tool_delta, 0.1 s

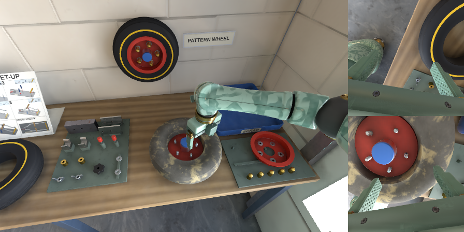R 101 521 368, 1 100 1, 82 -1 57, 95. L -590 475 120, 0 100 -1, -32 1 95, 96. Base. Head -9 47. Camera 676, 0 73 68, 100 0 0

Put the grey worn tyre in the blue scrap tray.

R532435499501500514500 L500500500500500500500 B500500500 E499500
